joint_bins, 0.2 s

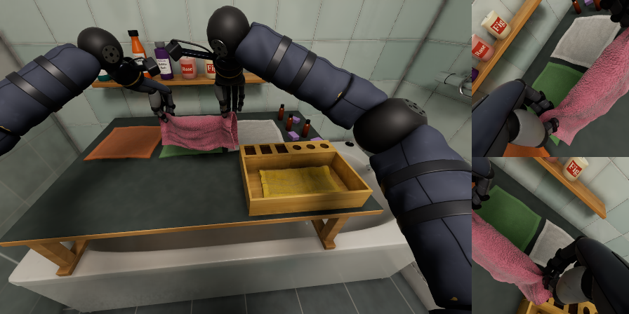R joints 102 12 -71 79 63 -98 62, 607 4 242, 0 0 -100, 100 -1 0, 0, tips 16 46 121, 19 62 126, 5 59 125, -12 54 122, -28 55 109. L joints 99 39 -75 79 83 -78 16, 646 187 211, -2 1 -100, -90 42 2, 0, tips 17 -46 121, 20 -62 126, 4 -59 124, -12 -54 122, -27 -56 109. Torso joints 542. Base. Head -3 39. Camera 136 -4 465, 78 -4 -63, -5 -100 0

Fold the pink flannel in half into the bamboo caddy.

126 136 130 137 130 127 126 0 128 128 128 128 128 128 128 128 128 128 128 128 128 128 128 129 127 127 135 125 127 138 0 128 128 128 128 128 128 128 128 128 128 128 128 128 128 128 128 128 128 128 128 128
